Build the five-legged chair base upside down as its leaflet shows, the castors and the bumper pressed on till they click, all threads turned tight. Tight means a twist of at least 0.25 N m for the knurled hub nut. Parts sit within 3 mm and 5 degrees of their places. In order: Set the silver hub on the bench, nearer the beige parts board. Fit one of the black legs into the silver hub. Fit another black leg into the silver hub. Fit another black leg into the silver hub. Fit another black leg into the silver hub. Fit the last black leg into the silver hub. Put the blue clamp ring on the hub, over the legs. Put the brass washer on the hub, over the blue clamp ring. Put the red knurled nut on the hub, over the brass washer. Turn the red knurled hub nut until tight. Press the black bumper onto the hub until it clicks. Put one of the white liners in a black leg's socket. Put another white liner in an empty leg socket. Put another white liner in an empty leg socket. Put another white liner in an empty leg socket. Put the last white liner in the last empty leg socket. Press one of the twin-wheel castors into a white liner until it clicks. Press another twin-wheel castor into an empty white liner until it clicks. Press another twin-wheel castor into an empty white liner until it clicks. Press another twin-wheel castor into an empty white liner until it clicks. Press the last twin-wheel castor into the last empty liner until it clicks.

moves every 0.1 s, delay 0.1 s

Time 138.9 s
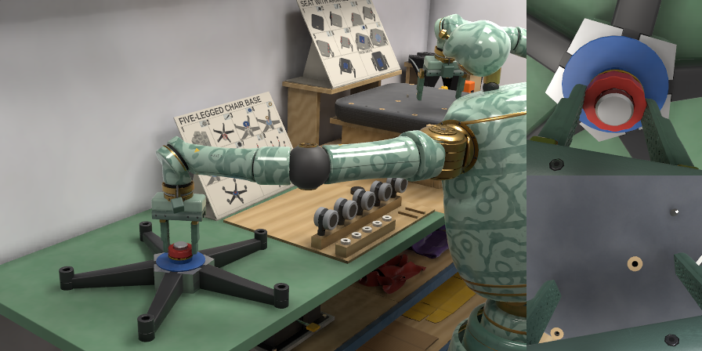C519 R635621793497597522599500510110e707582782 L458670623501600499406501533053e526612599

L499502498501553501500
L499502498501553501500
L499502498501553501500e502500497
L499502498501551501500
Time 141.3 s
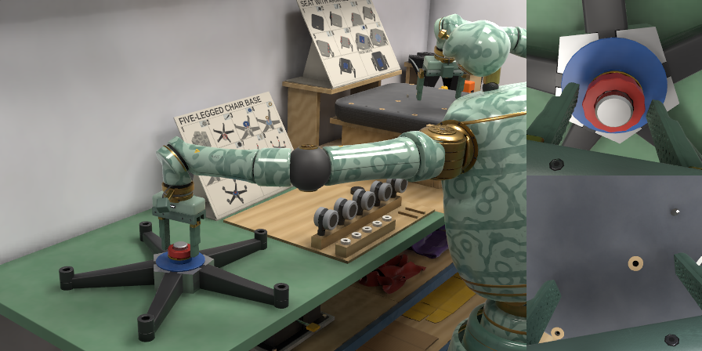C519 R635621793498597522599500510110e707582782 L457670623500600500405500530066e526611598

L501499500500448500500
L500499500500447500500e500495500
L500499499500448499500
L500499500501448499500
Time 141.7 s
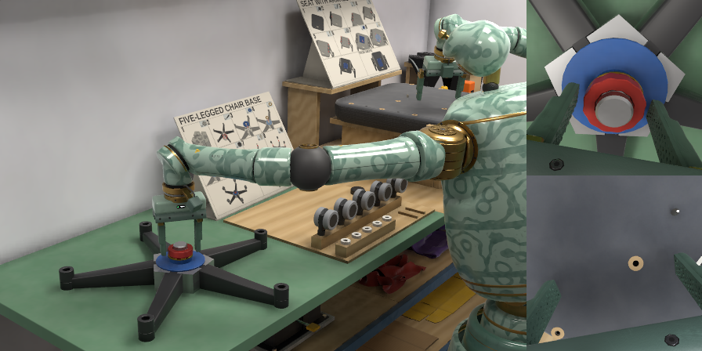C519 R635620793498597522599500510110e707582782 L458670623500600500411500454066e526610598

L501500500501448500500
L501500500500447500500
L501499500500447499500
L500499500500448499500
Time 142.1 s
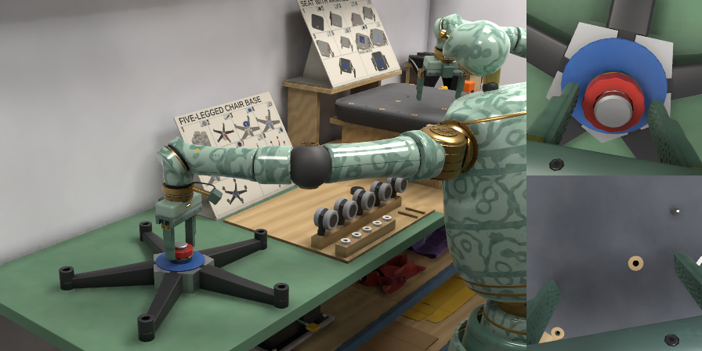C519 R635620792498597522599500510110e707582782 L458670623500600500469500405066e526610598

L500500499500448499500e501496501
L500500500501448500500
L500499501501448500500
L501499500500448499500
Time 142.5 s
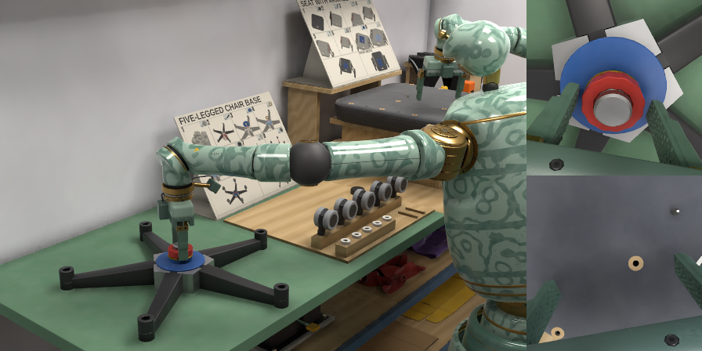C519 R635621793498597522599500510110e707582782 L457670623500600500545500410066e526609598

L501499499500447499500e500494501
L501499499500450500500
L500499500501458500500
L500500500500468499500
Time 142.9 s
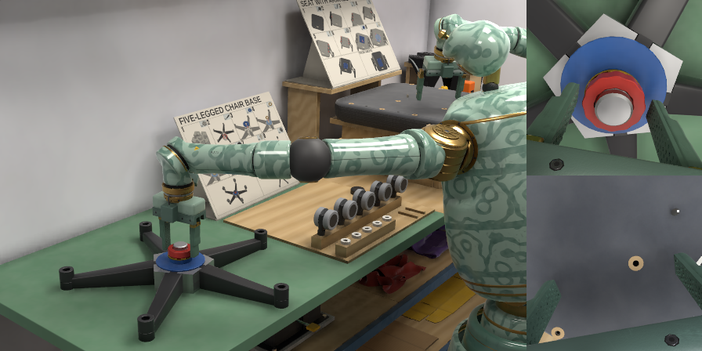C519 R635620793498597522599500510110e707582782 L458670623500600500594500465066e526607598

L500500500500482500500
hold
hold
hold
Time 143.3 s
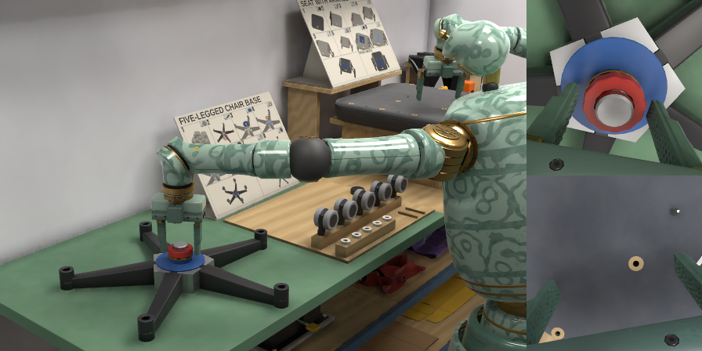C519 R635620793498597522599500510110e707582782 L458670623500600500599500487066e526607598

L500499500500500500460
L500499500500500500460
L501499500500500500460
L501499500500500500490
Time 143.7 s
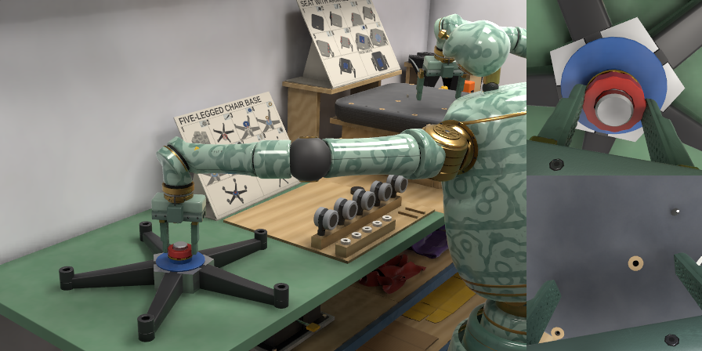C519 R635621793498597522599500510110e707582782 L458670623500600500599500487053e526607598

L501500500500502500490
L501501499500513500490
L500502499500526500500
L500503500500540500500
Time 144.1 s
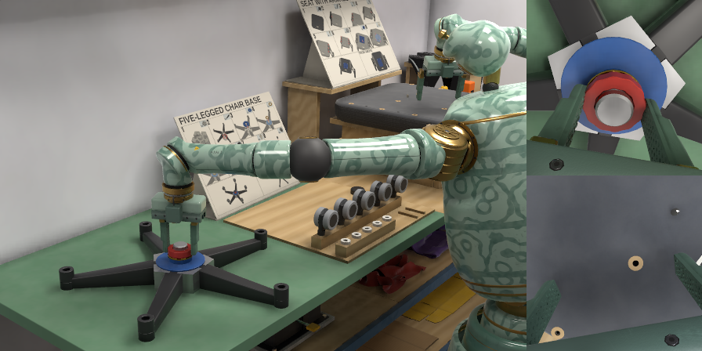C519 R635620793498597522599500510110e707582782 L458670623500600500595500469053e526607599

L501503500500549501500
L501503499500554501500
L501503499500556501500
L500502499500555501500e501501499
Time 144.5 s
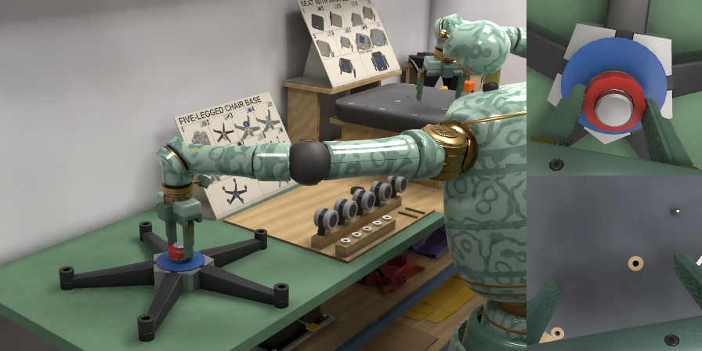C519 R635621793498597522599500510110e707582782 L458670623501600500547500412053e526609599

L500502499500555502500
L500502499500555502500
L500502499501556501500
L500502499501555501500
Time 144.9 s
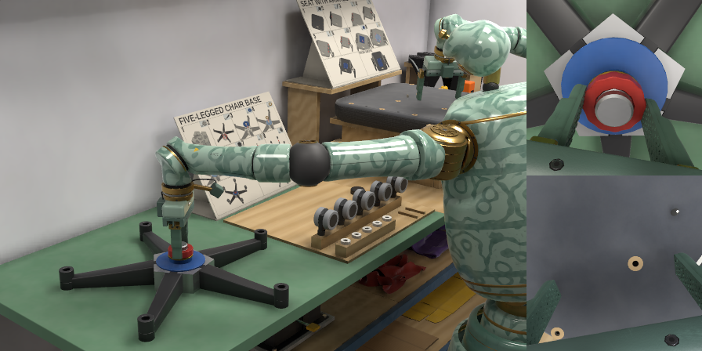C519 R635621793498597522599500510110e707582782 L458670623501600499469500405053e525610599

L500502499501555501500
L500502499501556501500e502501497
L500502499501555502500
L500502499501555501500
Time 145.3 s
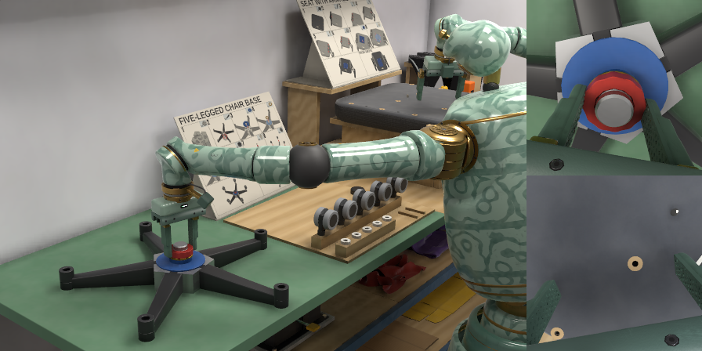C519 R635621793498597522599500510110e707582782 L458670623501600499410500457053e526610599

L500503498501556501500
L500504498501556501500
L500505498501555501500
L500506498501555501500e501501497
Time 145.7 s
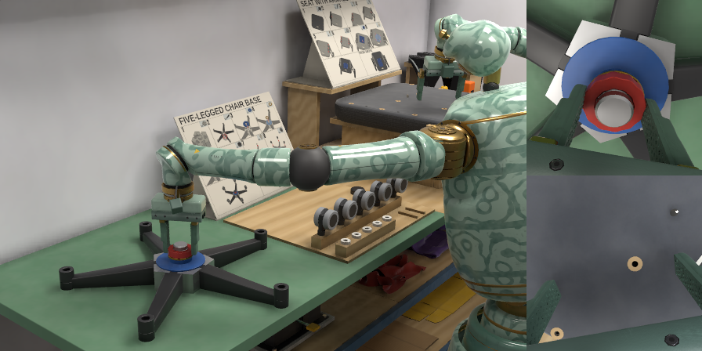C519 R635621793497597522599500510110e707582782 L458670623501600499407501536053e525612599

L500506499501555501500
L500507499501555502500
L500508498501554502500
L500508498501545501500
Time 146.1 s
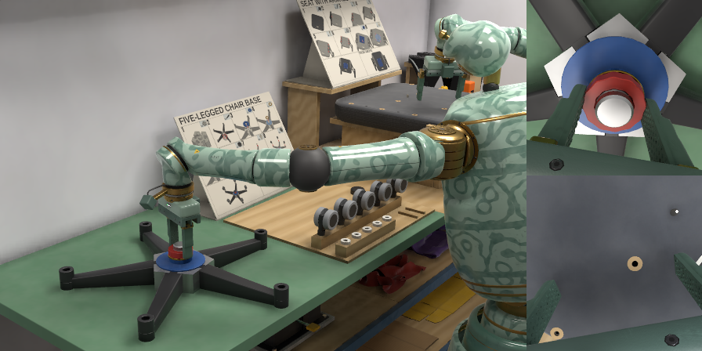C519 R635621793497597522599500510110e707582782 L458670623501600499461501592053e525613599

L500508498501536501500
L500508499501530501500
L500508499501529501500
L500508499501524501500
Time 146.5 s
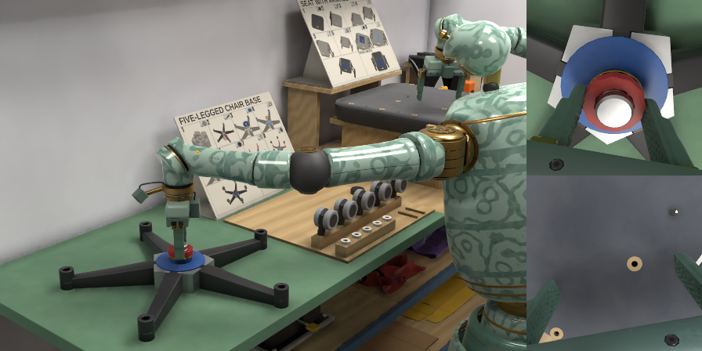C519 R635621793497597522599500510110e707582782 L458670623501600499508501600053e525613599

L500508499501519501500
L500508499501514500500
L500508499501510500500
L500508499501506500500
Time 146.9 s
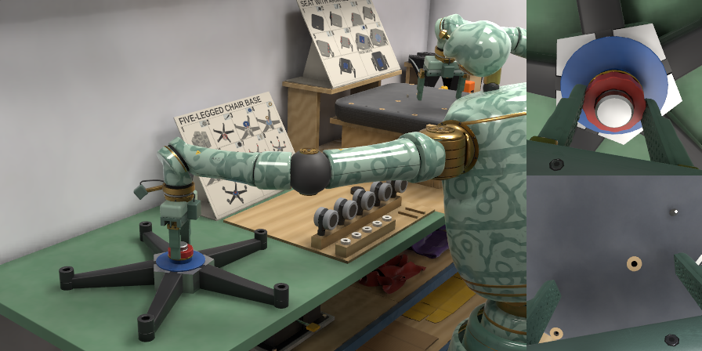C519 R635621793497597522599500510110e707582782 L458670623500600499527501596053e526614598

hold
hold
L500504499501501500500
L500501499501500500500
hold
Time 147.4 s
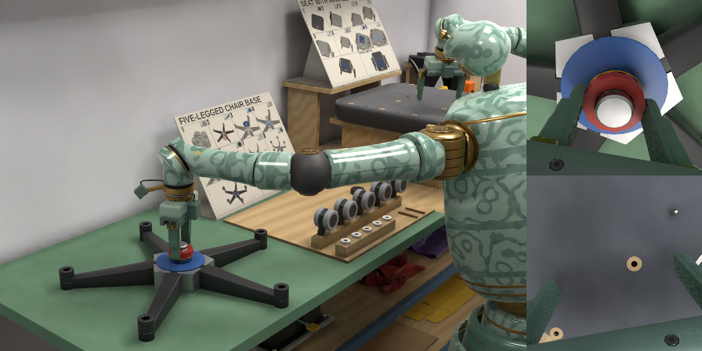C519 R635621793497597522599500510110e707582782 L458670623500600499528501596053e526614598

L500500499
hold
hold
L500500499501500500510
hold
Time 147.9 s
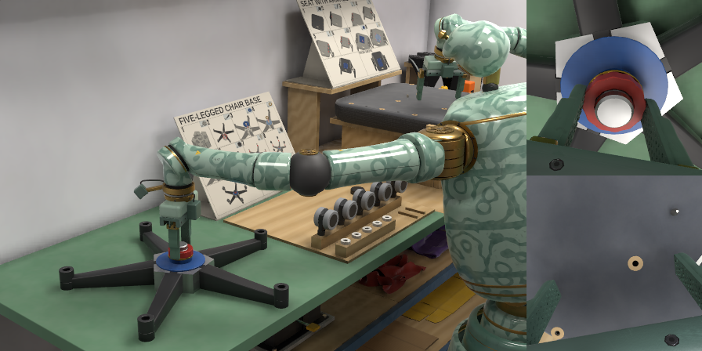C519 R635620793498597522599500510110e707582782 L458670623500600499528501596054e526614598

hold
hold
L500493500
L500482500e501491500
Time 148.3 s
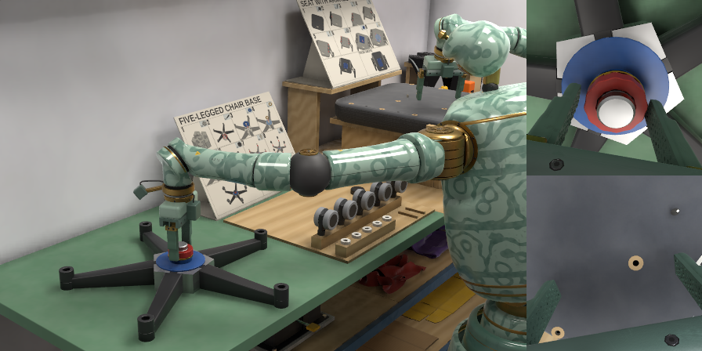C519 R635620793498597522599500510110e707582782 L458670623500600500528500596063e526614598

L503470502
L506462506500501500500
L514467518500503499500
L526480535500505499500
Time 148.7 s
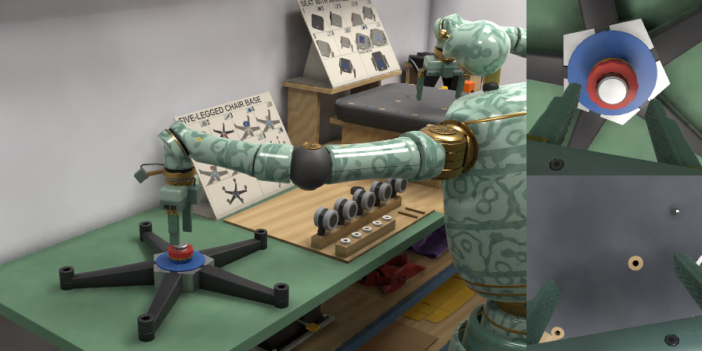C519 R635620793498597523599500510110e707582782 L459657625500600500529500596063e526609597

L535492545500506500500
L538497549500507500500
L538499549500508499500
L539500550500508499500e496496509
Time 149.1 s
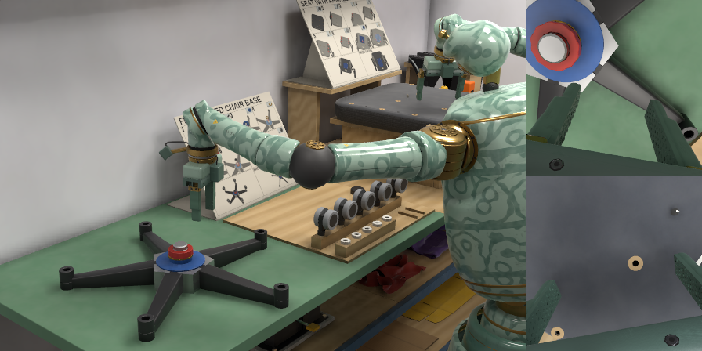C519 R635620793498597522599500510110e707582782 L475653646499600500540500592063e527609595

L539500550500507499500e494494514
L540500550500507499500
L540500550500508499500
L540500549501508499500
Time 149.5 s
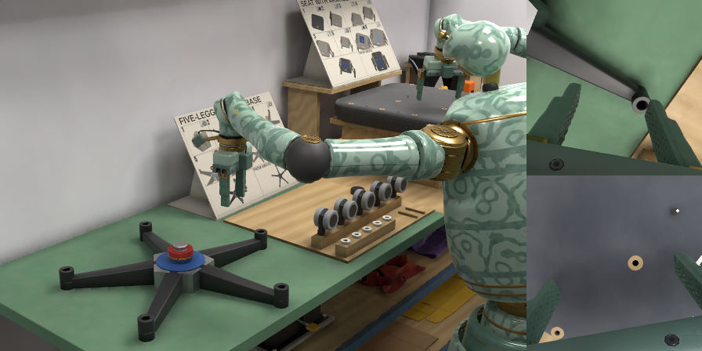C519 R635621793498597522599500510110e707582782 L490653665499600499548501588063e524607602

L540500549501507499500
L541500549500507499500
L541500549500508499500e494491536
L540500548501508500500
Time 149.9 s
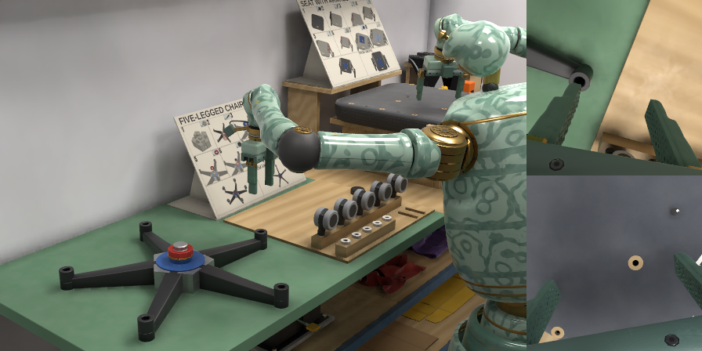C519 R635621793498597522599500510110e707582782 L507654685500600499557501582063e521604616

L540499547501507500500
L540500547500507500500
L541500548500507500500
L541499547501507499500
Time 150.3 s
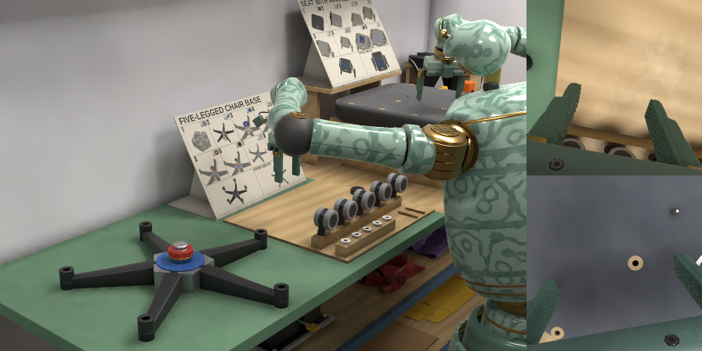C519 R635621793498597522599500510110e707582782 L524654706500600499566501575063e521602636

L541499546501507499500
L541499546501508500500
L541499546501508500500
L541499547501507500500
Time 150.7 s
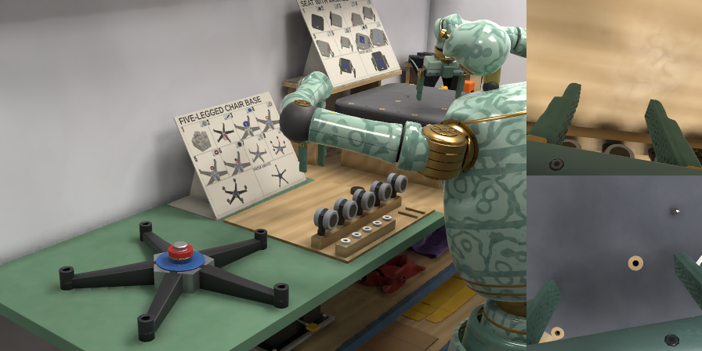C519 R635621793498597522599500510110e707582782 L541653726500600500574500567063e526601657

L541499547500507500500e526497549
L541500546500507500500e531497549
L541501545501507500500
L541502545502507500500
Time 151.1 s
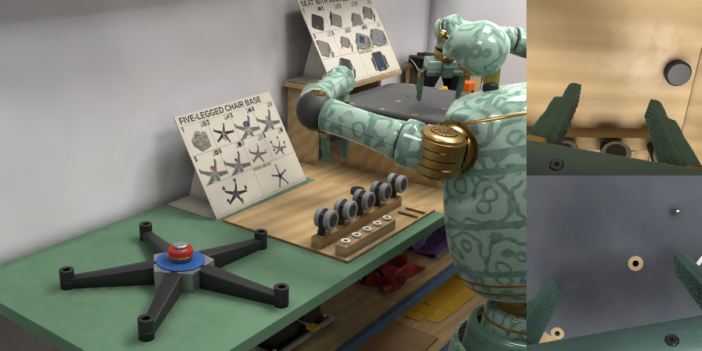C519 R635621793498597522599500510110e707582782 L559654746500600499580500559063e539600679

L535514538501506500500
L524532526501504501500
L512538514
L503531505501501500500
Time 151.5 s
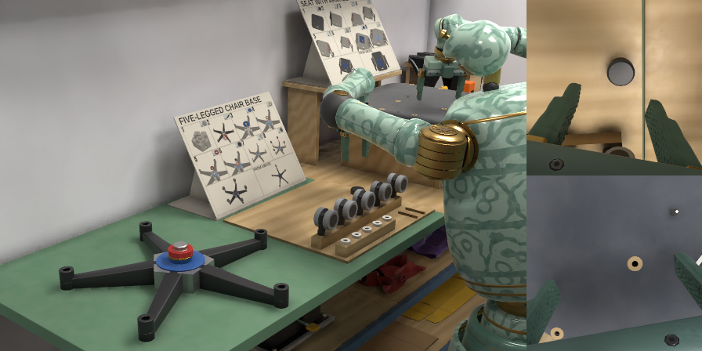C519 R635621793498597522599500510110e707582782 L573663759500600499585501553063e551608691

L500519501501501500500
L500508500
hold
hold
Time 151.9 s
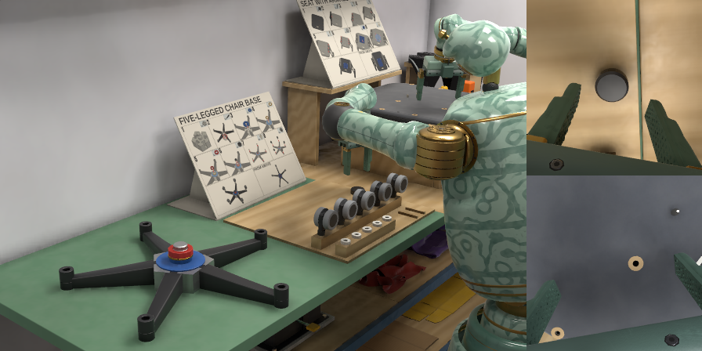C519 R635621793498597522599500510110e707582782 L573670760500600500585500552063e551611691

L502509496500500500491
L504518492
L503522494
L500521497
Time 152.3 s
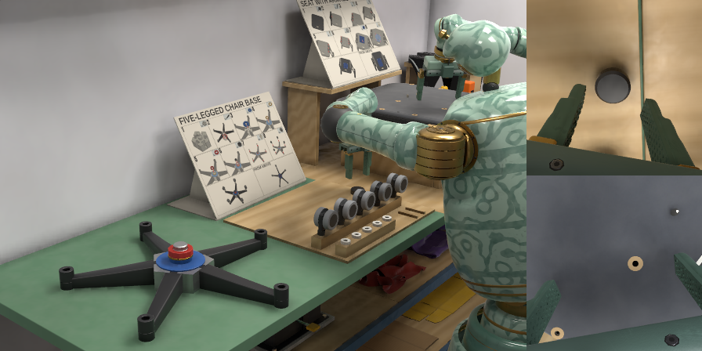C519 R635621793498597522599500510110e707582782 L574675758500600500585500552054e550615690

L500520499e500509500
L500517500
L501512500501500500500
L500507500
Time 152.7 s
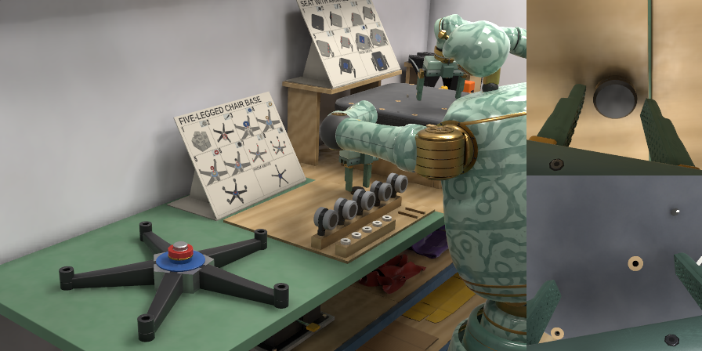C519 R635621793498597522599500510110e707582782 L574683758500600500585500552054e550619690

L500503499
hold
hold
hold
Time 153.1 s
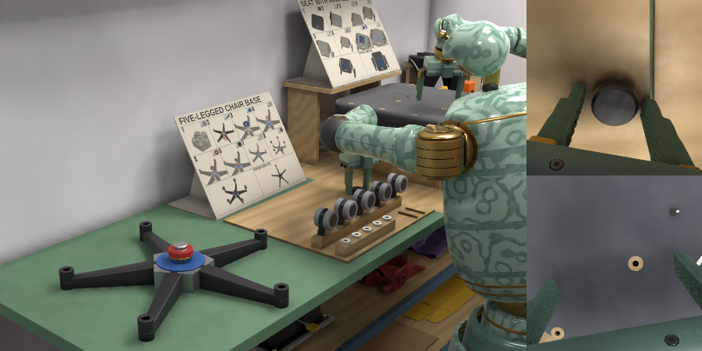C519 R635621793498597522599500510110e707582782 L574684758500600500585499552054e550620690

L500500500500500500460
L500500500500500500460
L500499499500500500460
hold
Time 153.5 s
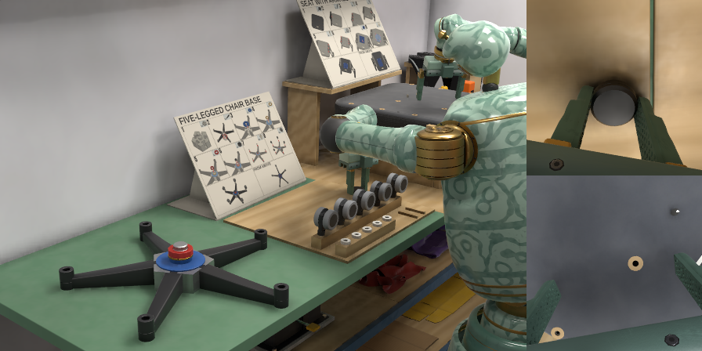C519 R635621793498597522599500510110e707582782 L574684758500600500585499552040e550620690

L500494500
L501483500
L501472500
L501464499
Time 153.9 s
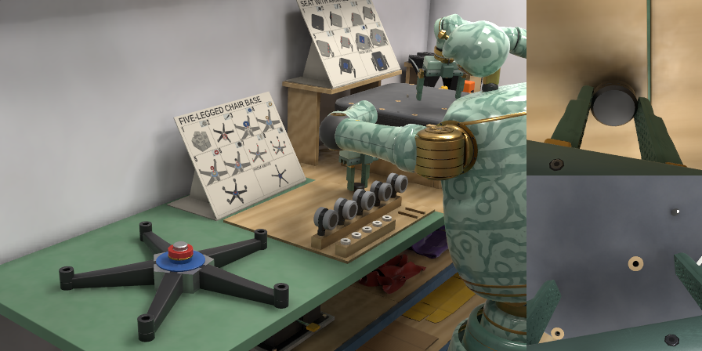C519 R635621793498597522599500510110e707582782 L574678758500600501585500552040e549616690

L501459499
L501459499
L501463500
L501470500
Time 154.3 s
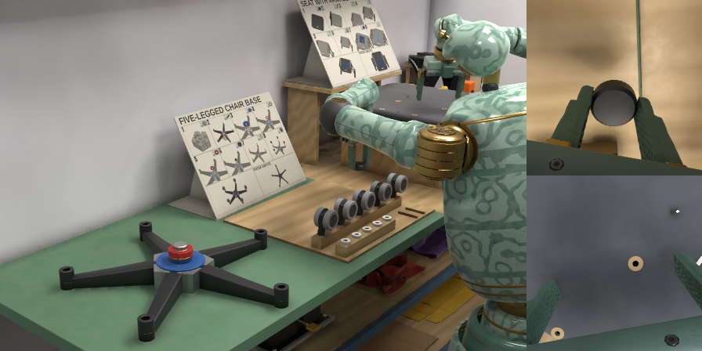C519 R635621793498597522599500510110e707582782 L574661758500600501585500552040e549606689

L501481499
L500491499
hold
hold
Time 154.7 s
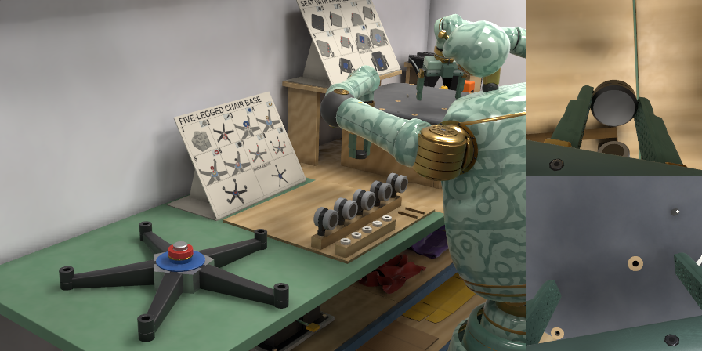C519 R635621793498597522599500510110e707582782 L574656758500600500585500552040e550603689

L501500500
B499502500
B497508501
B493516503
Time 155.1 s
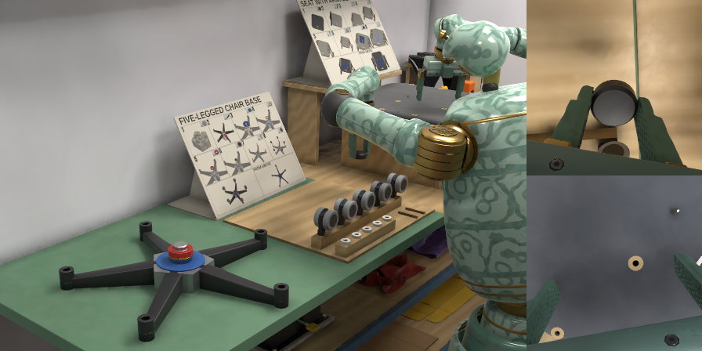C519 R634621792497597522599500510110e706582781 L574657757500600500585500553040e549603688

B489525505
B485533506
B482540507
B479545509
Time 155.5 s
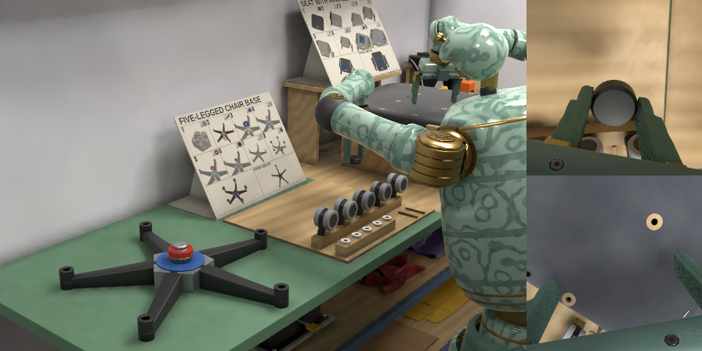C519 R627621777497597522599500512110e699582768 L567656742500600500584500554040e543603672

B477550510
B476553510
B475555510
B475555510
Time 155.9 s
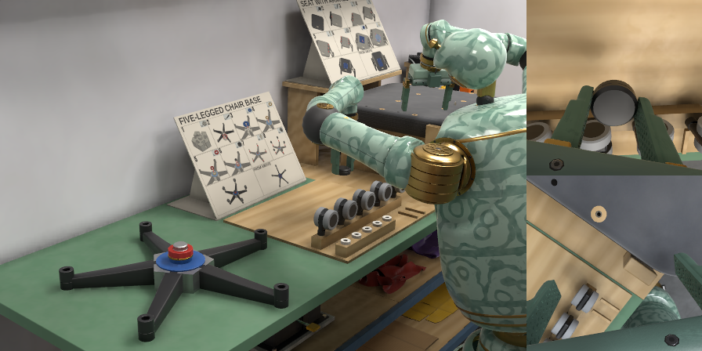C519 R614620753496597522599500515110e687582746 L555656716500600500582500557040e534603646

B475556510
B476553510
B478549510
B481543509
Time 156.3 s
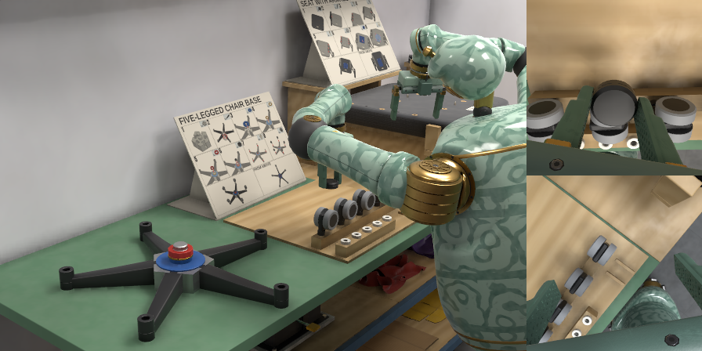C519 R603620728496597522598500518110e676582723 L545656689500600500581500559040e526603619

B484537507
B487529505
B490522504
B494512502
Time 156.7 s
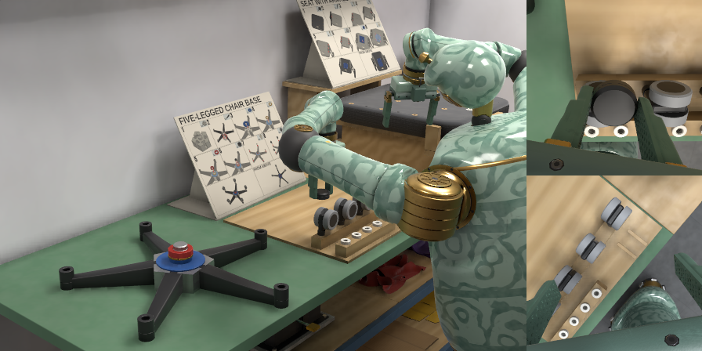C519 R597620713496597522598500520110e670582710 L539656673500600501580500560040e522603603

hold
hold
hold
hold
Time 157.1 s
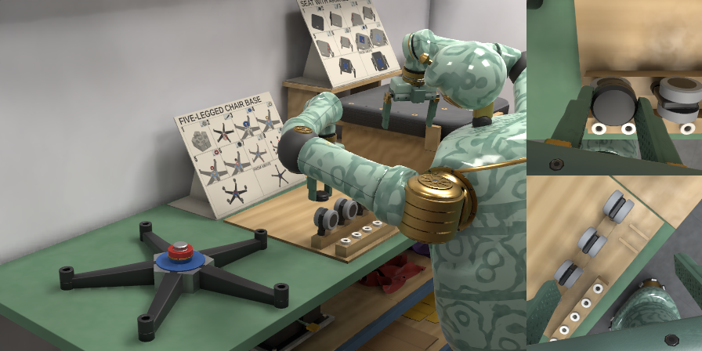C519 R597621713495597522598500520110e669582709 L539657673500600500580500560040e522603602

hold
hold
L490499493500497500500
L477499485500493500500
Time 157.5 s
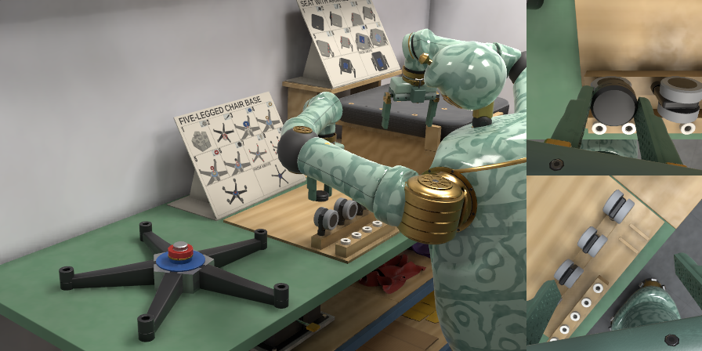C519 R597621713495597522598500520110e669582709 L538656672500600500579500562040e520603601

L464499477500489500500
L455500472500487500500
L451499469500485500500
L449499468499485500500
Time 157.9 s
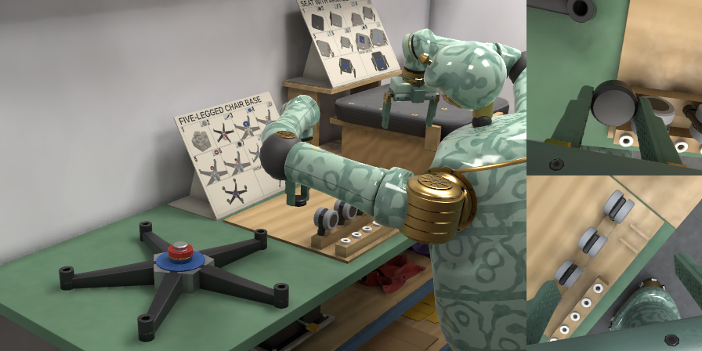C519 R596621713495597522598500520110e669582709 L520656661500600501566499575040e510603588

L449499468499485500500
L449500468500485500500
L449500468500485500500e487498470
L449499468500485500500
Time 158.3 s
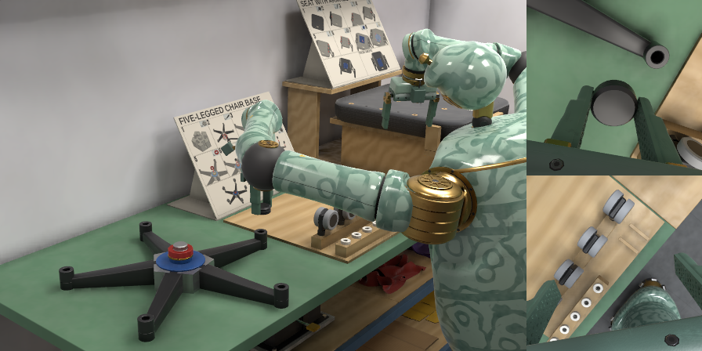C519 R596621713495597522598500520110e670582709 L498657648500600500548499588040e503603575

L449498468500484500500
L450500468500485500500
L450501468500485501500
L451502469499485501500
